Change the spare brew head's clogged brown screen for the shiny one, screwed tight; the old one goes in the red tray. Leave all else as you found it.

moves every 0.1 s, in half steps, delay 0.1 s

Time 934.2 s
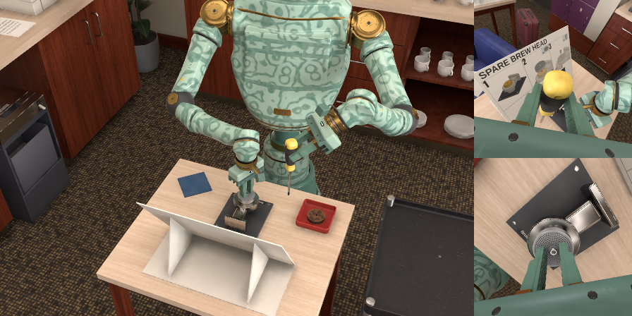C542 R503817558500600501425501434019e451762608 L530742520420557484480499598032e619751568

R499498502500564500500
R499498502500604500500e501504503
R501498503499614502497
R501498503499614502506
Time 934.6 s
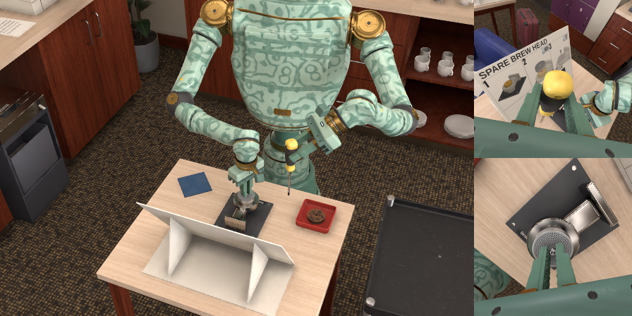C542 R503817558500600501417501444010e450762608 L530742519420557485480499598032e619751568

R501498503497612501500
R501498503497612501500
R501498503499614502500
R501498503500612500500e504504501
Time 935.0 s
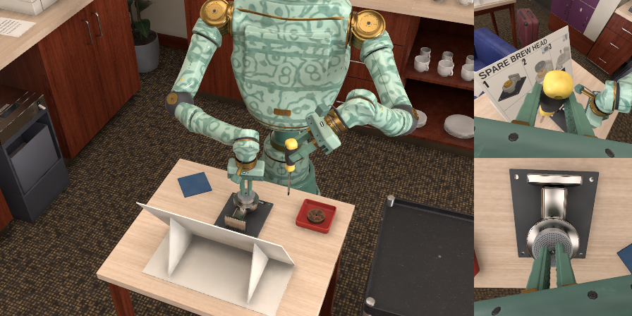C542 R503817558500600500403500525009e450762608 L530742519420557485480499598032e619751568

R501500503500612500500
R501500503500612500500
R501500503499612502500
R501500503499614502500
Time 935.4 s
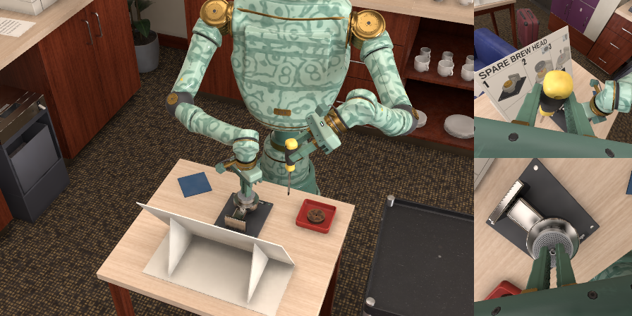C542 R502817558500600500453500589009e450762609 L530742520420557485480499598032e619751568

R501500503500612500500
R502500501500612500500
R502500501500612500500e504504501
R502500501499612502500
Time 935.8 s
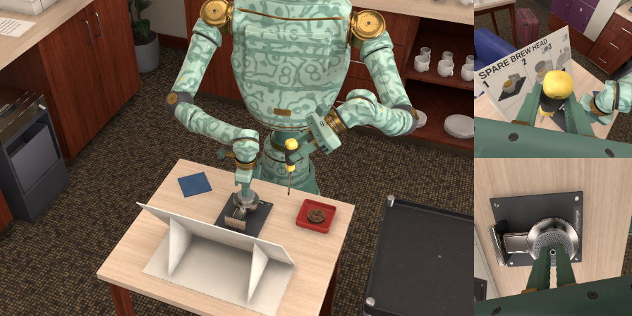C542 R503817558500600500535500594009e450762608 L530742520420557485480499598032e619751568

R502498501499614502500
R502498501498614499500
R502500501498612499500
R502500501500612500500e501504503
